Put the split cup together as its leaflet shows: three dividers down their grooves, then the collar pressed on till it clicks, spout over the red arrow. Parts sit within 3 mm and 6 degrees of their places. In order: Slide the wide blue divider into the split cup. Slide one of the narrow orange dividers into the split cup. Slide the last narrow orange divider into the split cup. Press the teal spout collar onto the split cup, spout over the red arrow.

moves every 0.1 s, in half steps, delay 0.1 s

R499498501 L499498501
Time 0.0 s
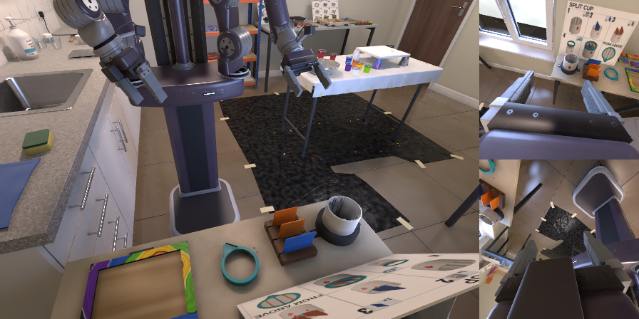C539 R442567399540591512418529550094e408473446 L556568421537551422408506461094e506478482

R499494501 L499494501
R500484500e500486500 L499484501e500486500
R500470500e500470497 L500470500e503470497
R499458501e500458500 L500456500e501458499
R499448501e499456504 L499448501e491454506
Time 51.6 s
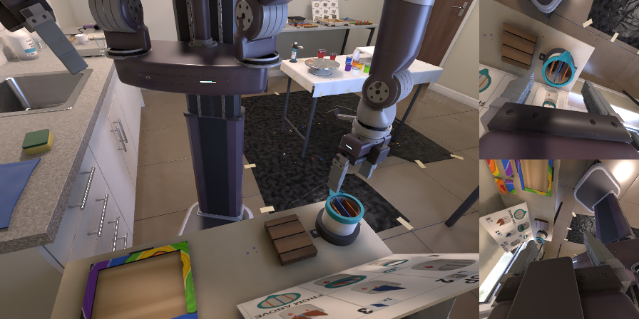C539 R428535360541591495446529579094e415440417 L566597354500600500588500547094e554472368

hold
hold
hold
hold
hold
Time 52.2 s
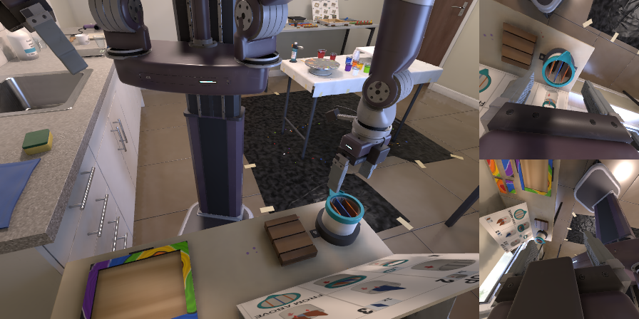C539 R428535360541591495446529579094e415440417 L566597354500600500588500547094e554473368

done
